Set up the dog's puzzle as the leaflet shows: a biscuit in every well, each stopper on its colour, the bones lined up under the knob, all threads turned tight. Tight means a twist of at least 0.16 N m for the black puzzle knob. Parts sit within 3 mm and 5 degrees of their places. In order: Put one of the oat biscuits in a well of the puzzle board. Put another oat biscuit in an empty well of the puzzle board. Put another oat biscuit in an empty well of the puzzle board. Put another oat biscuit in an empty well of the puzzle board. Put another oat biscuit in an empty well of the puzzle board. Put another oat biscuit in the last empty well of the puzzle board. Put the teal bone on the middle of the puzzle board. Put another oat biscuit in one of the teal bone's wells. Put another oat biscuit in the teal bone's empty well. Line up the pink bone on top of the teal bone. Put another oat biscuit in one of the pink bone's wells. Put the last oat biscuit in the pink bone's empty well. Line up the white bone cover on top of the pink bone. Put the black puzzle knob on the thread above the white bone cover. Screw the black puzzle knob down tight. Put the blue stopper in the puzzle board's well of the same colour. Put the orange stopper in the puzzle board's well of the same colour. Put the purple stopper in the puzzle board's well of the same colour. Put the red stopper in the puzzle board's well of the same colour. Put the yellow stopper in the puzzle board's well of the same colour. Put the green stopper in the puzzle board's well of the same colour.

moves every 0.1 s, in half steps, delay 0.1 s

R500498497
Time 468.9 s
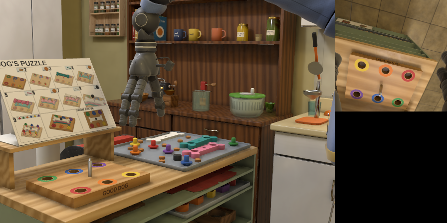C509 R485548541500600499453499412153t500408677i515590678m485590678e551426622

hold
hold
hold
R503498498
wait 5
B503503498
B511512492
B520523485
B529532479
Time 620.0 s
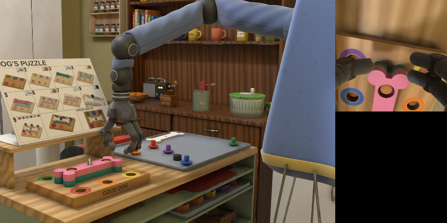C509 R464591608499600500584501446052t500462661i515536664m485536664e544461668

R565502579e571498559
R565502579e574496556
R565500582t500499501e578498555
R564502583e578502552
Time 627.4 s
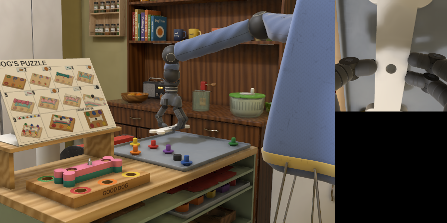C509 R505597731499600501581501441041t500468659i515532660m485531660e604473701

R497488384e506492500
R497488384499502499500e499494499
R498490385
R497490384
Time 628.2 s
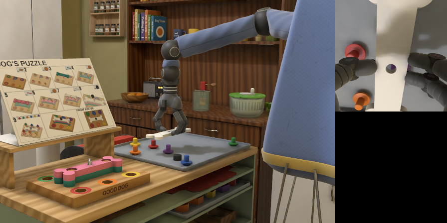C509 R502593682500600501580501441041t500469658i515532660m485531660e603470700

R478488386e452496486
R474490387499502499500e448498485
R470490388e435494478
R464488391e425472468
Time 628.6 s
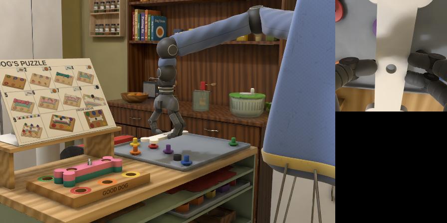C509 R498592661500600501580501440041t500469658i515532660m485531660e590468696

R460488393e423468464
R456486394e422484462
R451488396e422498462
R446488401e421502458
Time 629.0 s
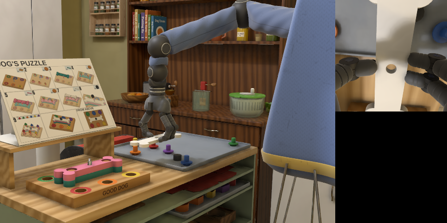C509 R488590639500600501580500440041t500469658i515532660m485531660e572462687

R443490404499502501500e419506454
R439488406e421502450
R434486407
R432488407e418502438
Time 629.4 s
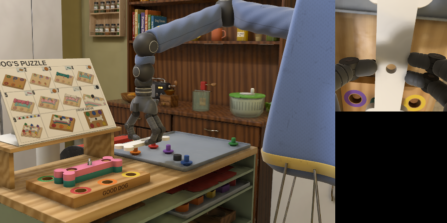C509 R474588616500600500579500439041t500469658i515532660m485531660e554462676

R429488410e416474423
R429488413e420470418
R429488413e426492424
R430488411e430508428
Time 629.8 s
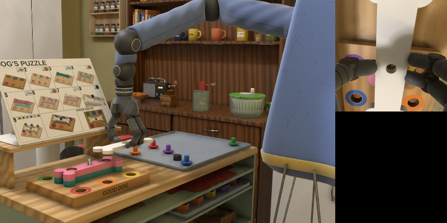C509 R460586599500600500579500439041t500469658i515532660m485531660e537458659

R429490413e433510425
R432490416501502501500e436506420
R436494420
R453504439
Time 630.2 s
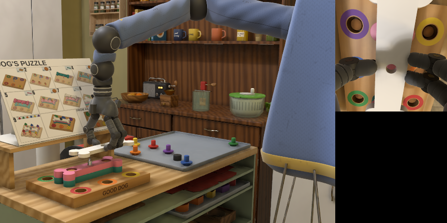C509 R444584581501600500579500438041t500469658i515532660m485531660e523459642

R473516462
R490514485
R499502496499500501500
hold
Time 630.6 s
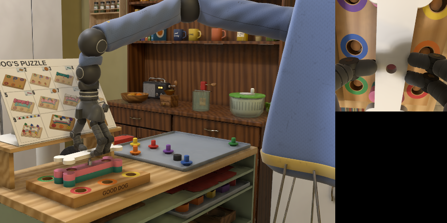C509 R439587575500600500579500438041t500469658i515532660m485531660e519462637

hold
hold
R500498497
R499500499
hold
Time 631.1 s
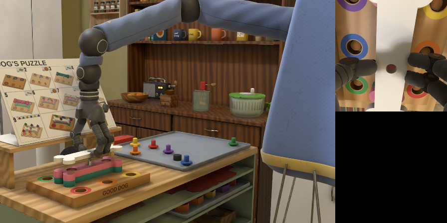C509 R439587575500600500579500438041t500469658i515532660m485531660e519462637

hold
hold
R500506497
R500514497501500501500
R503518497
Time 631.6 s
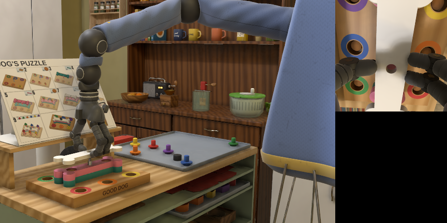C509 R439589575500600500579500438041t500469658i515532660m485531660e519463637

R503514497
R500512497
R500512497
R500516497
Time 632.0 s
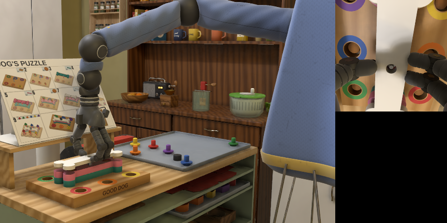C509 R439593575500600500579500438041t500469658i515532660m485531660e518465637

R500516497
hold
hold
hold
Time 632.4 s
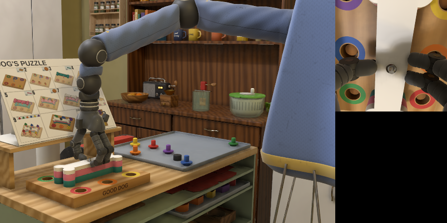C509 R439595575500600500579501438041t500469658i515532660m485531660e518467637

hold
Rt500508496i500493498m500494498
Rt500503499i500498500m500498500
Rt500499500i500501500m500501500
Rt500498500i500502500m500502500
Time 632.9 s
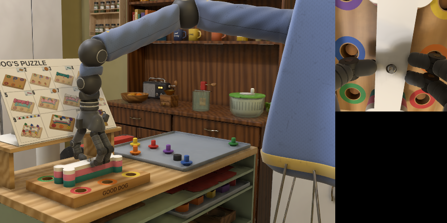C509 R439595575499600500579501438044t500467659i515534661m485533661e518467637

Rt500497500i500503501m500503500
Rt500496501i500504503m500504502
Rt500495504i500505505m500505504
Rt500497504i500503503
R501494499t500501500i500495496m500496497
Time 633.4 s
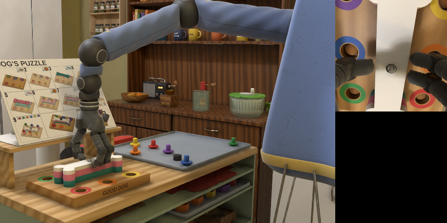C509 R439595575499600500579501438053t500462661i515538665m485537664e518467637

R504474501t500503497i500498499m500498499
R510452507500496500500t500506496i500496500m500496499
R533454532500484500500t500500499i500501500m500501500e531460534
R558470558500474500500t500503500i500496498m500496499e550464561
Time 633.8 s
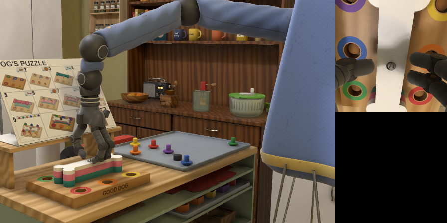C509 R442588578499600500582501443046t500466659i515535664m485535662e522461641

R573488575500468500500t500506499i500494497m500494498e560474573
R575500580499464499500t500508498i500492497m500492497e563482573
R575508580500464497500t500498500i500500499m500500499e563484568
R575506580501464499500i500503499
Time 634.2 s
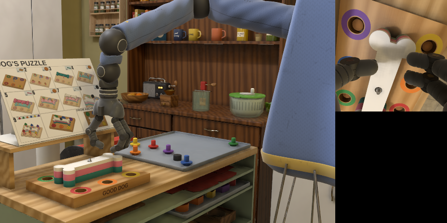C509 R455587593499600500593501462035t500472658i515529660m485529660e536455657

R575506577501464499500m500504500
R575506577500466497500
R575504580500466497500e572486558
R575504580500464497500
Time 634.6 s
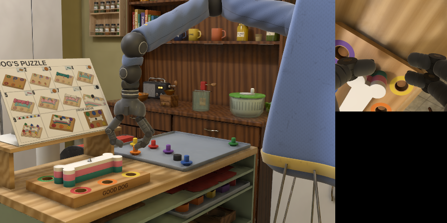C509 R474589613499600500600501491044t500466659i515533660m485532660e552452671

R577506579501464499500
R577506579501466499500
R575506580501466499500e581494549
R574506579500464497500e581490543
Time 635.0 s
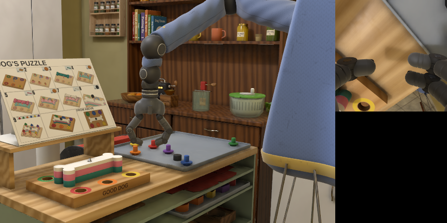C509 R488591629499600500599501514044t500466659i515533660m485532660e569450682

R575504577500464497500e588498545
R575506577500466500500e596532553
R570516572501468499500e592538552
R560528565501472499500e574548542
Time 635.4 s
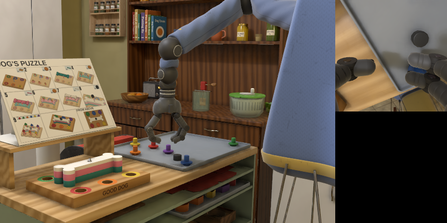C509 R504593646499600500592501540044t500466659i515533660m485532660e590453693

R537534539501482499500e550556532
R518536518501492499500e524552521
R506524503
hold
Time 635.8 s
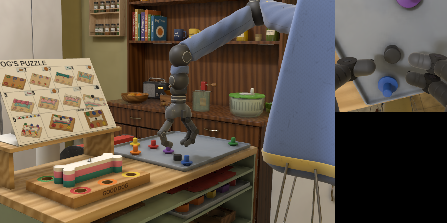C509 R512601654500600500586500550044t500466659i515533660m485532660e596462697

hold
hold
hold
hold
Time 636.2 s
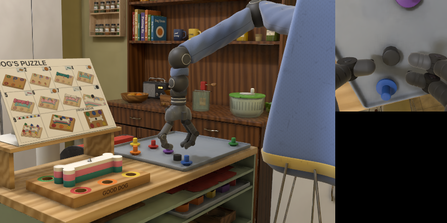C509 R512601654500600500586500550044t500466659i515533660m485532660e596462697

R500512497
R500526497
R500534497
R500534497
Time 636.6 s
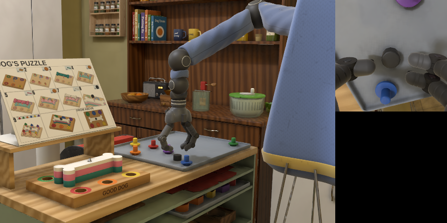C509 R512605654500600500586500550044t500466659i515533660m485532660e594465697

R500528497
R500520497t500501500i500496500m500496500e504530507
R501512496t500502500i500495500m500495500e507528507
Rm500495500
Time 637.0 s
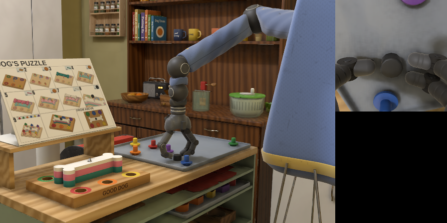C509 R511611654500600500587500550042t500466659i515531660m485531660e594470698

Rt500506500i500495500m500495500
Ri500495500m500495500
R500498497i500495500m500495500
Rt500503500i500495500m500495500
